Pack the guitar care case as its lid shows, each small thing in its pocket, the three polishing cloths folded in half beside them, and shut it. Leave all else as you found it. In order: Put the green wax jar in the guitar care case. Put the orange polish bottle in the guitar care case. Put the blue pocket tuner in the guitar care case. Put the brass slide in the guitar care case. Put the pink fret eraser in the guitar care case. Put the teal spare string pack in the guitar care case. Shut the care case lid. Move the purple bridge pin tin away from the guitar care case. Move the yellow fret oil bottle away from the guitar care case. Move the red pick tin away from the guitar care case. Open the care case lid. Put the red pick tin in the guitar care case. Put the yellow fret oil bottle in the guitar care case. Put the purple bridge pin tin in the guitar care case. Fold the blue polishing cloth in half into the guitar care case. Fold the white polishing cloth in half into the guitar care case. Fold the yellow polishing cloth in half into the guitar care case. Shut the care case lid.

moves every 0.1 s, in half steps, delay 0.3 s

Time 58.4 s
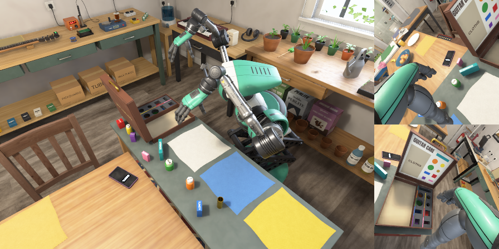C543 R483645535501600500405501469096t515488623i521606624m504606625r487607622l472604602e542647601 L495659434499600500595500531096t515512623i521394624m504394625r487393622l472396602e568664397

hold
R503494500 L502494501
R506482502e509482502 L506480502499500502500e486498502
R509466502499500502500e516462505 L507464503e482490501
R509452502e522446508 L509452502e489474504
R507448503500500503500e522440502 L506448502500500500500e491466508
R503444503e518438497 L502446501e490464512
R498452499e514442498 L500454500500500500500e495466509
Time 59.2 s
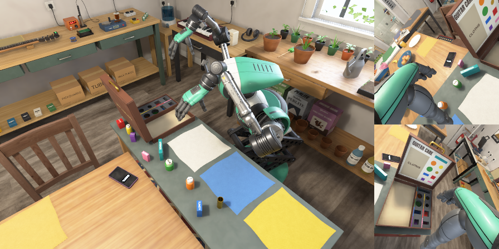C543 R484638535500600500405500469096t515488623i521606624m504606625r487607622l472604602e545640601 L497652434498600500595502531096t515512623i521394624m504394625r487393622l472396602e565661398

R498460499e513446503 L498458499e502464507
R500460500e513446503 L500460500e502464507
R500458500e513446503 L502458501e502464507
R500460500e513446503 L500460500e504462508
R498458499e513446500 L497458500e502462510
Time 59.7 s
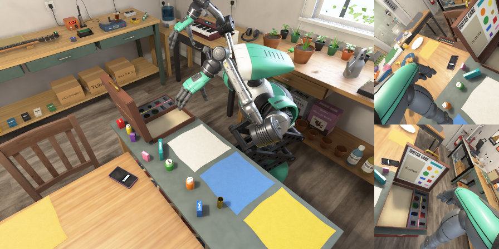C543 R485626535499600500405499469096t515488623i521606624m504606625r487607622l472604602e548627601 L497640434498600500595502531096t515512623i521394624m504394625r487393622l472396602e564653400

R498458499e511448499 L497460500e502464510
R497462500e510450500 L498462499e502466507
R497464500e507452501 L498464499e501468508
R497464500e507452501 L497464500e501470508
R497464497500500497500e507452498 L497466500e498470512
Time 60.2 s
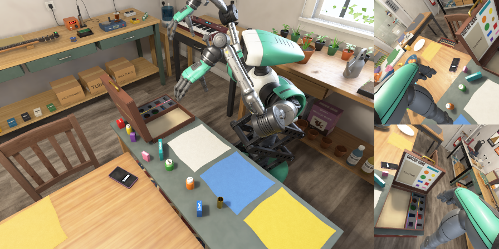C543 R485613535499600500405499469096t515488623i521606624m504606625r487607622l472604602e552609601 L497627434498600500595502531096t515512623i521394624m504394625r487393622l472396602e565641403

R496466499e504452498 L497468500e496474512
R494476498e505456504 L496478499501500498500e495480509
R494490498e501474506 L494490498e494494508
L496500499e492504504
Le493508505
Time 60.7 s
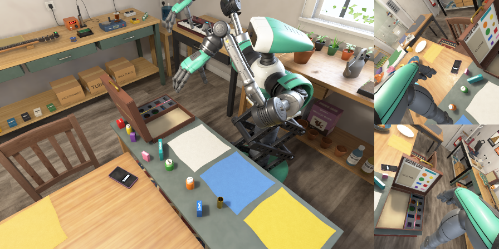C543 R484604535501600500405501469096t515488623i521606624m504606625r487607622l472604602e554597601 L496619434499600500595501531096t515512623i521394624m504394625r487393622l472396602e564633406

hold
hold
hold
B501501504
B505505516
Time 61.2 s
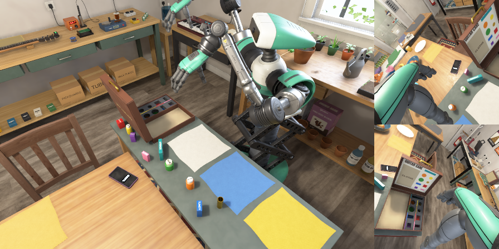C543 R483605534501600500405501469096t515488623i521606624m504606625r487607622l472604602e553596601 L495619434499600501595500531096t515512623i521394624m504394625r487393622l472396602e563634406

R498500499 B511511532
B516516548
B519520559
B520522565
B521523567
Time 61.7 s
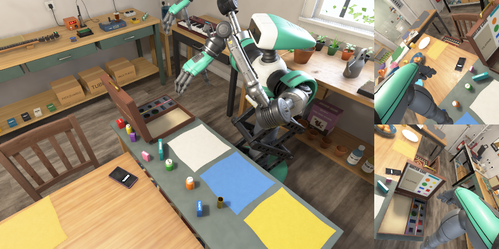C543 R479605520500600500408500461096t515488623i521606624m504606625r487607622l472604602e544596591 L500619420499600500592501539096t515512623i521394624m504394625r487393622l472396602e570634398

B520521564
B517518555
B513514543
R501498506500500500500 B509509528
hold
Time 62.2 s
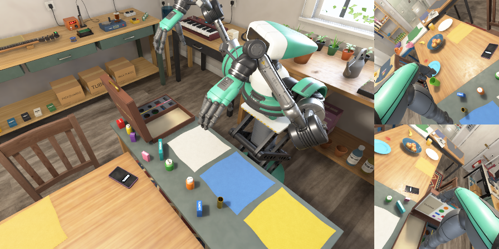C543 R476605473501600501420501441096t515488623i521606624m504606625r487607622l472604602e522596559 L520619381499600500580501559096t515512623i521394624m504394625r487393622l472396602e593634378

hold
hold
R501498506
hold
hold
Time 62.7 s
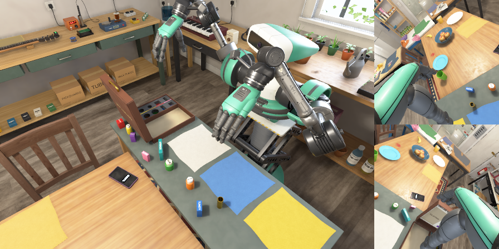C543 R477605465501600501423501437096t515488623i521606624m504606625r487607622l472604602e519596552 L525619375499600500577501563096t515512623i521394624m504394625r487393622l472396602e598634374

hold
hold
L500498503
hold
Ri501500500r500489501l500498501
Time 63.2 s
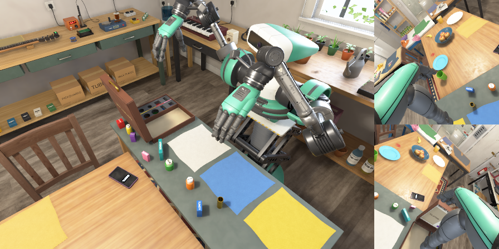C543 R477605464501600501423501437096t515488623i521606624m504606625r487607622l472604602e519596552 L525619374499600500577501563096t515512623i521394624m504394625r487393622l472396602e598634374

Ri502500500m501500500r500458494l502476507
Ri502500500m502500500r502437467l506446496
Rm502500500r503449448l507439468
Rr502477457l505461455
Rl501489465
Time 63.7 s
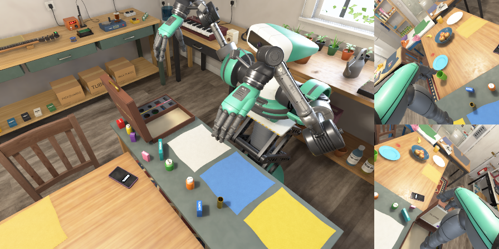C543 R477605464501600501423501437096t515488623i522605624m504606625r487577620l473589608e519596552 L525619375499600500577501563096t515512623i521394624m504394625r487393622l472396602e598634374

Rr500500495l500500486
R500500500i501498501r500501495l500501493
R500508497t500506501i501491501m500494500
R499518492t500511501i500486501m500488500e482512501
R495538481500498500500t500511501i500488500m500488500e472518500
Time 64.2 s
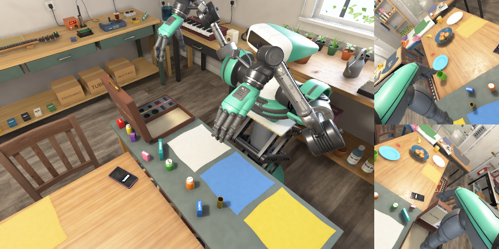C543 R477605464501600501423501437096t515488623i523605624m506606625r490540569l478538562e519596552 L525619375499600500577501563096t515512623i521394624m504394625r487393622l472396602e598634374

R492564468500496500500t500512500i500490500m500488500
R491578460500494500500t500513500i500489500m500488500
R493582458500494500500t500512500i500496500m500489500
R493582458499494502500t500506500i500496500m500495500
R491582460497494500500t500501500i500499500m500499500
